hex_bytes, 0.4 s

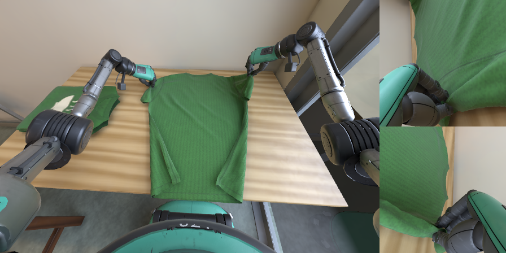R 283 342 541, 10 93 34, -92 -4 38, 0, tips 16 39 125, 21 53 126, 3 47 126, -13 47 122, -28 49 109. L -215 432 583, -8 90 43, -99 0 -17, 0, tips 17 -40 125, 22 -53 127, 4 -46 125, -13 -47 122, -28 -49 109. Base. Head 3 46. Camera 1253, -1 82 58, 100 1 0

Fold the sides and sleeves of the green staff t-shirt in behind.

86DA1C70C8037DE74FFFF800800800800800800800800800800800800800800800800800800800800800FFF800800800800800800800800800800800800800800800800800800800800
